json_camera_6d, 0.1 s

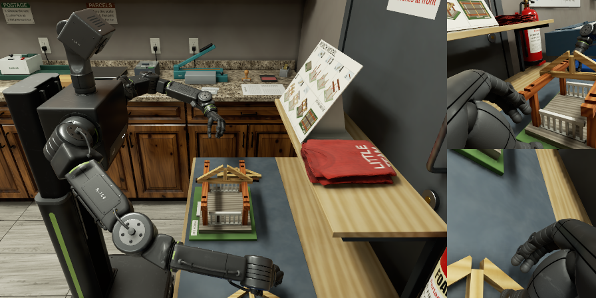R 113 390 863, 0 87 50, 51 -43 75, 26, tips 12 20 105, 19 59 106, 5 59 105, -8 34 56, -18 33 50. L -41 -58 1320, -14 97 -18, -78 1 63, 30, tips 13 -18 105, 20 -61 106, 5 -60 105, -8 -34 56, -18 -33 50. Base. Camera 812, 0 -87 -50
{"right": {"position": [0.113, 0.390, 0.863], "rotation": [-0.863, -0.253, 0.438, 0.505, -0.429, 0.749], "gripper": 0.026, "thumb": [0.012, 0.020, 0.105], "index": [0.019, 0.059, 0.106], "middle": [0.005, 0.059, 0.105], "ring": [-0.008, 0.034, 0.056], "little": [-0.018, 0.033, 0.050]}, "left": {"position": [-0.041, -0.058, 1.320], "rotation": [-0.614, -0.229, -0.755, -0.777, 0.007, 0.630], "gripper": 0.030, "thumb": [0.013, -0.018, 0.105], "index": [0.020, -0.061, 0.106], "middle": [0.005, -0.060, 0.105], "ring": [-0.008, -0.034, 0.056], "little": [-0.018, -0.033, 0.050]}, "base": [0.000, 0.000, 0.000]}

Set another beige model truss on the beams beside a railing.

{"right": {"position": [0.113, 0.395, 0.865], "rotation": [-0.861, -0.253, 0.442, 0.509, -0.424, 0.749], "gripper": 0.026, "thumb": [0.012, 0.020, 0.105], "index": [0.019, 0.059, 0.106], "middle": [0.005, 0.059, 0.105], "ring": [-0.009, 0.033, 0.055], "little": [-0.018, 0.033, 0.050]}, "left": {"position": [-0.041, -0.058, 1.320], "rotation": [-0.614, -0.229, -0.755, -0.777, 0.007, 0.630], "gripper": 0.031, "thumb": [0.012, -0.019, 0.105], "index": [0.019, -0.061, 0.106], "middle": [0.004, -0.061, 0.105], "ring": [-0.008, -0.033, 0.055], "little": [-0.017, -0.033, 0.050]}, "base": [0.000, 0.000, 0.000]}
